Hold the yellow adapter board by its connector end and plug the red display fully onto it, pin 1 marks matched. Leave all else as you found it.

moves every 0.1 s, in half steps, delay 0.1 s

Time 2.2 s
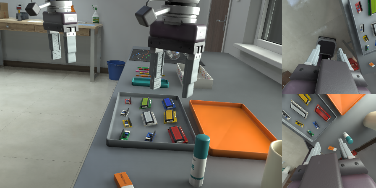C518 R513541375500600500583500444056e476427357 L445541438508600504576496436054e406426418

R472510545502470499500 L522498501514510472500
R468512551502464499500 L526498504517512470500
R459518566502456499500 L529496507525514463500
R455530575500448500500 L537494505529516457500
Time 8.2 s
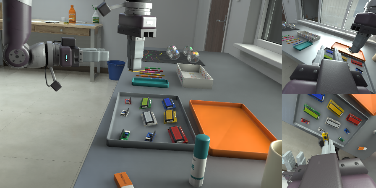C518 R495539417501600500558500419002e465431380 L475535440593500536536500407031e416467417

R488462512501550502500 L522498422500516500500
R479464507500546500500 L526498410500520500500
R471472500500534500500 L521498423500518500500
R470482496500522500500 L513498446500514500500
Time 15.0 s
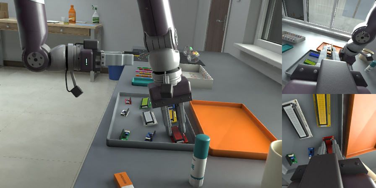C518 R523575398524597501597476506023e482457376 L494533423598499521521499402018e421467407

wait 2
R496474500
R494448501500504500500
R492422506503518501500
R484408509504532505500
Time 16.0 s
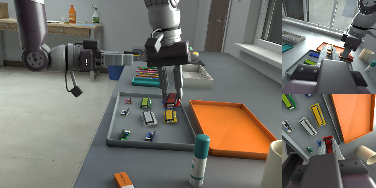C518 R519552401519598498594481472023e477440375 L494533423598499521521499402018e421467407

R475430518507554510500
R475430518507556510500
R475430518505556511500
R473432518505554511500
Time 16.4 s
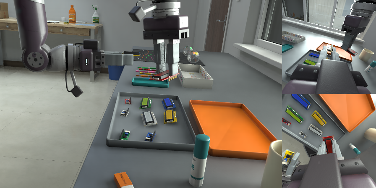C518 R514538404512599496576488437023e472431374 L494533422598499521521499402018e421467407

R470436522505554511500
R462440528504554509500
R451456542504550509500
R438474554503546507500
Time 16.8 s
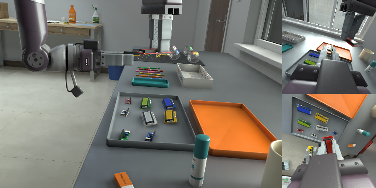C518 R508525409504600496548495412023e468425373 L494533422598499521521499402018e421467407

R432492559501538508500
R436504557501530506500
R447508548500520504500
R462506532501514502500
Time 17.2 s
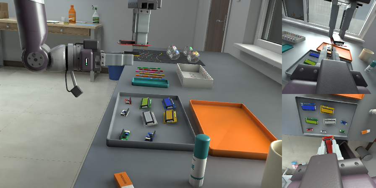C518 R496525421499600496524497403023e463425378 L494533423598499521521499402018e421467407

R477502517
hold
hold
hold
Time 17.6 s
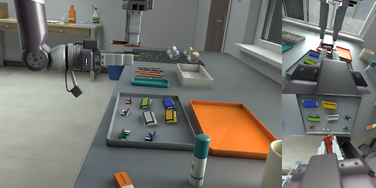C518 R492526424498600497520497402023e461426380 L494533422598499521521499402018e421467407

hold
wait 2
R497502499499500503500
R497506499
R499506498
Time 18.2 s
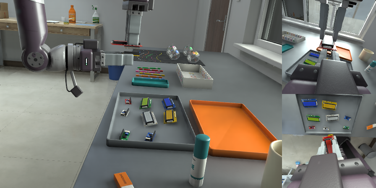C518 R492526424497600496520497402023e462427381 L494533423598499521521499402018e421467407

R499504498
R497504499
hold
R497502499 L497498499
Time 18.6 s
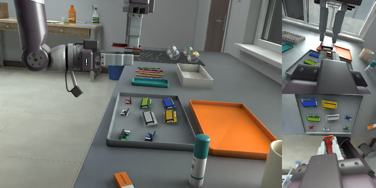C518 R493527424496600496520497402023e462427381 L494533422598499521521499402018e421467407

R497504499
hold
hold
hold
R497496499
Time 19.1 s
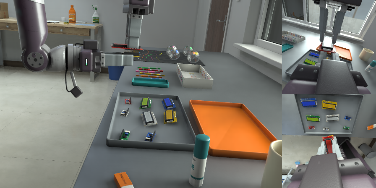C518 R493528424497600496520497402023e462428381 L494533422598499521521499402018e421467407

R497492499
R497490499
R497490499
R497492499
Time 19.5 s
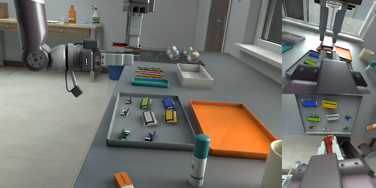C518 R493527424496600496520497402023e462427381 L494533422598499521521499402018e421467407

hold
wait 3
R496500502
R496502500
R497502499
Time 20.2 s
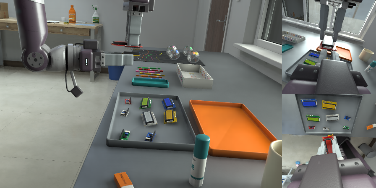C518 R493526424496600496520497402023e462427381 L494533422598499521521499402018e421467407

R497502499
R497502499
R497504499
R497504499
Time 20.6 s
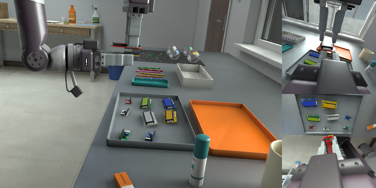C518 R492527424497600496520497402023e462427381 L494533422598499521521499402018e421467407

hold
R497502499
hold
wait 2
R496504500501500502500
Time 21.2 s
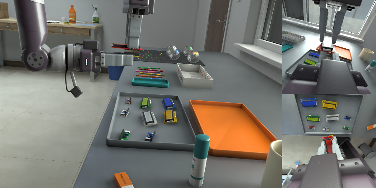C518 R493528424497600496520497402023e462428381 L494533422598499521521499402018e421467407

R496508500
R497510499501500502500
R497512499502500504500 L497494499501500497500
R497514499
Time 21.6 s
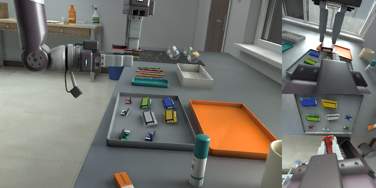C518 R492529424495600496520497402023e463428382 L494534422598500521521499402018e421467407

R497514499
R497516499503500501500
R497516497
R497516497
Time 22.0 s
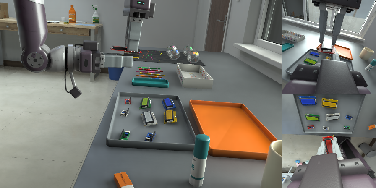C518 R492530424493600496520498402023e464429382 L494534422598501521521500402018e421467407

R497516499501500502500
hold
R497512499 L500486500
R497506499503502497500
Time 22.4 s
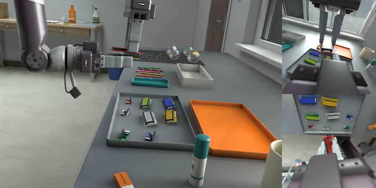C518 R492531424492600496521497402023e464430382 L494534422598501521521500402018e421467407

R497498497
R497494497500500496500
R496492500
R496492500
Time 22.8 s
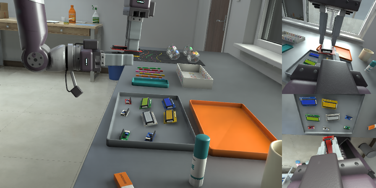C518 R492529424495600496520497402023e463429382 L494532422598498521521499402018e421467407

R497492499
hold
hold
hold
R497500499505500502500
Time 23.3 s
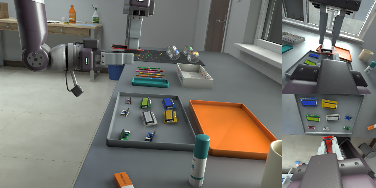C518 R493529424496600497520498402023e463428381 L494532422598498521521499402018e421467407

R497504499509500505500
R497506499507500506500
R497508499504500505500
R497510499502500504500
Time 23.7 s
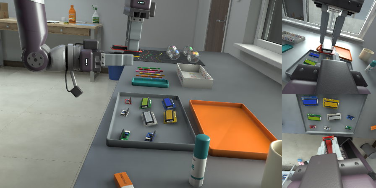C518 R493529424493600501520502402023e464428380 L494533422598499521521499402018e421467407

R497512499502500504500
R497514499502500504500
R497514499
R497512499503500501500
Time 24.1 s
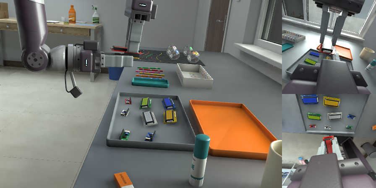C518 R493530424490599502520504402023e465429380 L494534422598501521521500402018e421467407

hold
R497504499501500497500
R497496499498500495500
R496492500498500495500
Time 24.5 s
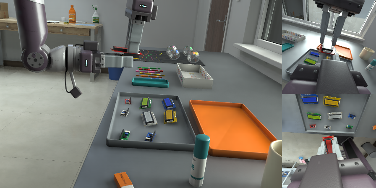C518 R493530424490600502520504402023e465428380 L494534422598500521521500402018e421467407

R496492500499500494500
R497490499501500497500
R497486499503500501500
R497488499503500501500
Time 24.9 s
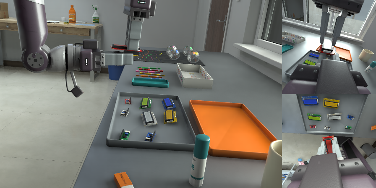C518 R492529424493600501520503402023e464427380 L494532422598498521521499402018e421468407

R497490499
hold
hold
hold
L496508500499500503522
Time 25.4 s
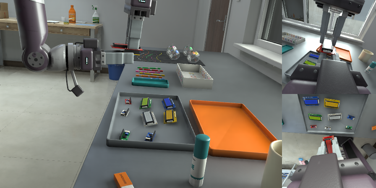C518 R493528424493600503520504402023e464427379 L494532422598497521521499402018e421467407

hold
hold
L497500499501500502500
R497496499 L485500496
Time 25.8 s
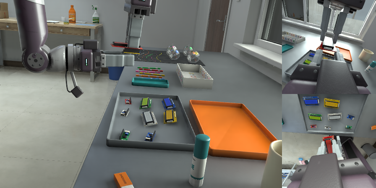C518 R493527424493600502520504402023e463427379 L494533423598498521521499402040e421468407

R497488499 L461498491
R498484486 L443498504500496500500
R501486462 L434498529500490500500
R505496443500492500500 L441498559500484500500
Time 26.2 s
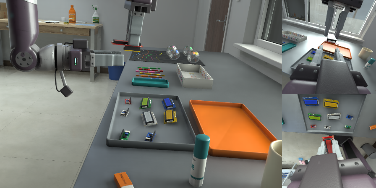C518 R493525422493600503520504402023e463425378 L486533423597499523523499403040e420466407

R508510435500478500500 L455498581499480498500
R505522447499464498500 L467500583499480498500
R502532475501452497500 L478500564502484499500
R498536496501446497500 L485498540502490499500
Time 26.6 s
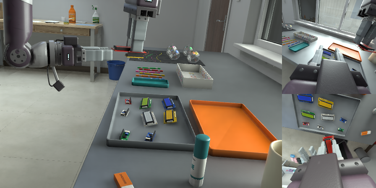C518 R494528411493600502538505408023e464423372 L478533438594499535535499406040e416466414

R496538502502444499500 L492498517
R497536503502444499500
R499536503503444497500
R499538503503444497500
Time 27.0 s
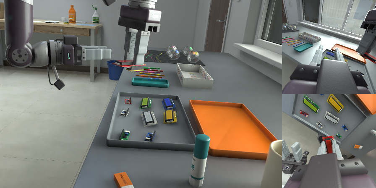C518 R494537411493600500572505431023e466428375 L477533442593498538538500407040e416466417

R496538502504444498500
R497536503502444499500
R497538503501444497500
R499540503503444497500
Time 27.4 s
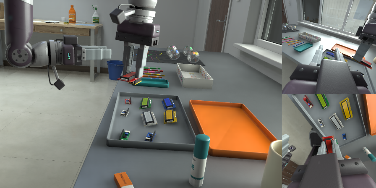C518 R494546412494600498595505471023e469434380 L477533442592498538538500408040e416466417

R499542503504446498500
R498554501504448498500
R497570503502450499500
R497580503501458497500
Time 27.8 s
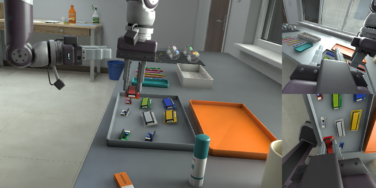C518 R494556412495600498600505504023e470440382 L477533442592498538538500408040e416466417

R499580503501472497500
R498564501502484499500
R497542499
R497520499
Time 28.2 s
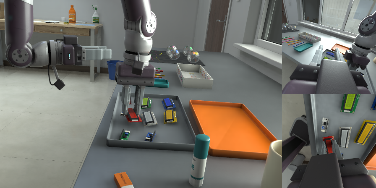C518 R494571413496600498597505523023e473453387 L477533442592498538538500408040e416466417

hold
R497500499
hold
R499500498500500500500
R497500499500500500510
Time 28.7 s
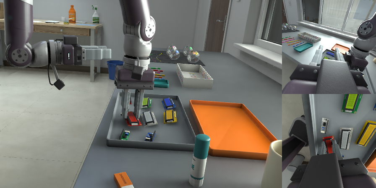C518 R494573413496600498597504523023e474455387 L477533442592498538538500407040e416466417

R497500499500500500506
hold
hold
R497492499
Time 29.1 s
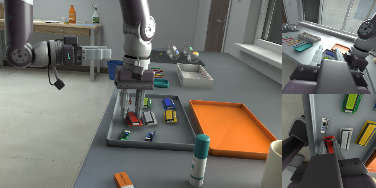C518 R494573413496600498597504523029e474455387 L477533442592498538538500407040e416466417

R497478499
R495458494
R486440484
R479430478500500500531 L497498499
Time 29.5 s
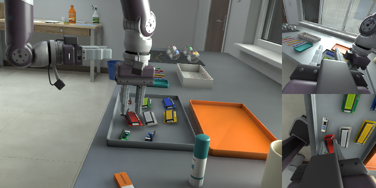C518 R494569413496600498597504523029e473451386 L477533442592498538538500407040e416466417

R479428477
R482438479
R486456484
R491474489
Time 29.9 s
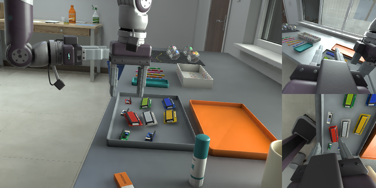C518 R490555408497600499597504523060e468438381 L477533442592498538538500407040e416466417

R493488494
hold
R498498501
hold
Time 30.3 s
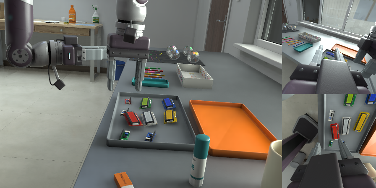C518 R489552407496600498597504523060e467435379 L477533442592498538538500407040e416466417

hold
hold
hold
hold
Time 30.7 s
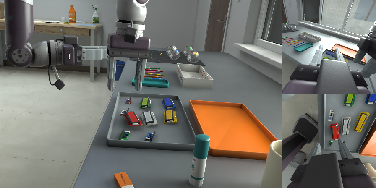C518 R490552407496600498597504523060e467435379 L477533442592498538538500407040e416466417

hold
hold
hold
hold
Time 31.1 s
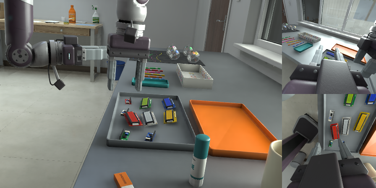C518 R490552407496600498597504523060e467435379 L477533442592498538538500407040e416466417

done
